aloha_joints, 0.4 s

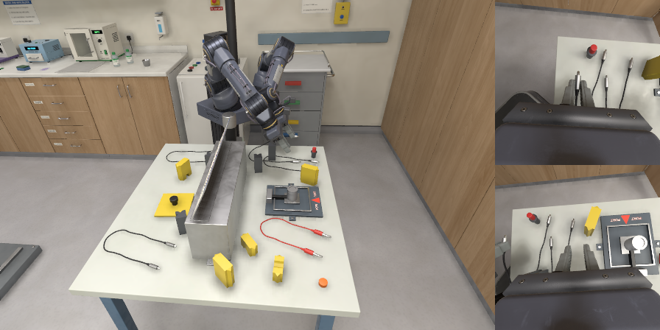R joints 19 42 0 72 15 45 -73, 637 -324 962, 41 36 -84, 65 -76 -1, 23. L joints -40 76 15 60 -66 73 115, 533 -156 918, 44 30 -84, 60 -80 3, 10. Torso joints 543. Base. Camera 1259 -1130 1574, -60 56 -57, 70 71 -4
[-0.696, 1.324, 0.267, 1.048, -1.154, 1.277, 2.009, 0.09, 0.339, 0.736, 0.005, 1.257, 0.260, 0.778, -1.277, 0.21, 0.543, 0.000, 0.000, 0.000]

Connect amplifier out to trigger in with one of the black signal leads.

[-0.720, 1.096, 0.278, 1.490, -1.317, 0.992, 2.233, 0.00, 0.324, 0.682, 0.033, 1.467, 0.297, 0.689, -1.256, 0.21, 0.542, 0.000, 0.000, 0.000]
